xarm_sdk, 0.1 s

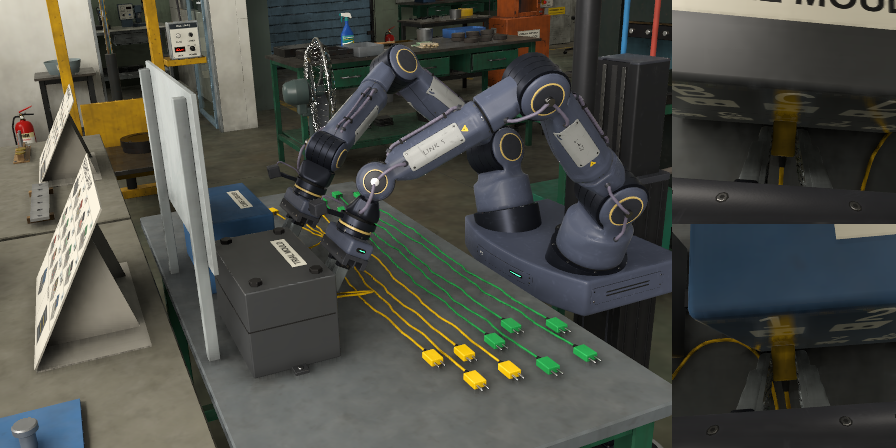R 665 -84 907, 50 0 -87, 1 -100 1, 21. L 665 164 907, 50 0 -87, -1 -100 0, 21. Camera 1033 1238 1456, -33 -88 -35, -93 37 -6
right.set_servo_cartesian([665.0, -83.6, 907.3, 179.6, -29.9, 0.6])
right.set_gripper_position(160)
left.set_servo_cartesian([664.7, 164.4, 907.3, -179.8, -29.7, -0.5])
left.set_gripper_position(160)

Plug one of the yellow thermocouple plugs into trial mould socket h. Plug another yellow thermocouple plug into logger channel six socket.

right.set_servo_cartesian([663.2, -83.4, 908.4, 179.5, -29.9, 0.6])
right.set_gripper_position(276)
left.set_servo_cartesian([662.6, 164.7, 908.6, -179.7, -29.6, -0.5])
left.set_gripper_position(276)
